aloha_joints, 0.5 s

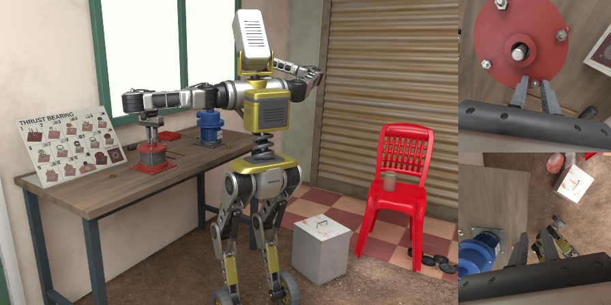R joints 101 55 -81 105 -79 105 94, 419 -250 262, 0 0 -100, -67 -75 0, 24. L joints 96 94 -102 122 -93 85 -20, 313 404 117, 0 0 -100, 75 66 0, 24. Torso joints 400. Base. Camera -1360 750 591, 87 -39 -31, -41 -91 0
[1.678, 1.640, -1.776, 2.124, -1.630, 1.491, -0.356, 0.21, 1.755, 0.962, -1.412, 1.832, -1.384, 1.840, 1.633, 0.22, 0.400, 0.000, 0.000, 0.000]

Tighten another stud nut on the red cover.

[1.679, 1.640, -1.774, 2.125, -1.629, 1.492, -0.356, 0.00, 1.755, 0.962, -1.412, 1.832, -1.384, 1.840, 1.632, 0.22, 0.400, 0.000, 0.000, 0.000]
